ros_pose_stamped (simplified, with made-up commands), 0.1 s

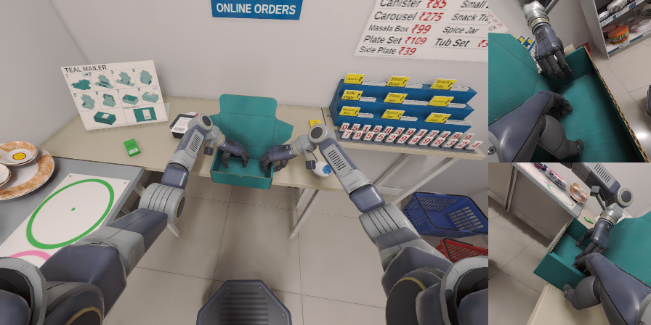R 555 -118 886, 2 11 -99, 16 98 11, 16, tips 16 43 120, 21 73 125, 4 74 125, -13 74 121, -27 73 109. L 596 37 867, -7 -2 -100, -9 100 -2, 58, tips 15 -9 124, 21 -82 125, 4 -82 125, -13 -83 122, -27 -86 109. Base. Head 0 50. Camera 106 1 1470, 64 0 -77, 0 -100 0
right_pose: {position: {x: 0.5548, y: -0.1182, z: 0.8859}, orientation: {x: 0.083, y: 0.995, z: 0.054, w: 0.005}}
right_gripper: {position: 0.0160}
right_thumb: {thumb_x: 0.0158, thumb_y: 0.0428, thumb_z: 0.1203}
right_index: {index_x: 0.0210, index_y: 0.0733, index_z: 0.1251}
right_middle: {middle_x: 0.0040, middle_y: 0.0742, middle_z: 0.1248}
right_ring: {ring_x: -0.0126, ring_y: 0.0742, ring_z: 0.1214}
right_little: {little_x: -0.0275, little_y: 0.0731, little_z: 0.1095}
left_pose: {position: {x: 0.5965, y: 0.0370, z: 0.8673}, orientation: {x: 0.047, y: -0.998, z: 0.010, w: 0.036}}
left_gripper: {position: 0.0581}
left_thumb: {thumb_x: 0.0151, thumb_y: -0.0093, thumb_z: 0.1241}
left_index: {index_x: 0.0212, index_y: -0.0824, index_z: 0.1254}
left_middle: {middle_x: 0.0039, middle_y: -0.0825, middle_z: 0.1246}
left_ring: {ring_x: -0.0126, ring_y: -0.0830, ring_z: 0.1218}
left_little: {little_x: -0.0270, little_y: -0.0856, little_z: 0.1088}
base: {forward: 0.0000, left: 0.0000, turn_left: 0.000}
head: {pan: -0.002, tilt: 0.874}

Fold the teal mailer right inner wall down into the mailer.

right_pose: {position: {x: 0.5568, y: -0.1221, z: 0.8883}, orientation: {x: 0.086, y: 0.995, z: 0.052, w: 0.005}}
right_gripper: {position: 0.0004}
right_thumb: {thumb_x: 0.0188, thumb_y: 0.0588, thumb_z: 0.1133}
right_index: {index_x: 0.0200, index_y: 0.0543, index_z: 0.1201}
right_middle: {middle_x: 0.0040, middle_y: 0.0622, middle_z: 0.1218}
right_ring: {ring_x: -0.0119, ring_y: 0.0699, ring_z: 0.1206}
right_little: {little_x: -0.0275, little_y: 0.0711, little_z: 0.1095}
left_pose: {position: {x: 0.5929, y: 0.0389, z: 0.8501}, orientation: {x: 0.046, y: -0.998, z: 0.015, w: 0.047}}
left_gripper: {position: 0.0549}
left_thumb: {thumb_x: 0.0151, thumb_y: -0.0123, thumb_z: 0.1247}
left_index: {index_x: 0.0212, index_y: -0.0817, index_z: 0.1260}
left_middle: {middle_x: 0.0039, middle_y: -0.0827, middle_z: 0.1255}
left_ring: {ring_x: -0.0126, ring_y: -0.0831, ring_z: 0.1218}
left_little: {little_x: -0.0279, little_y: -0.0859, little_z: 0.1087}
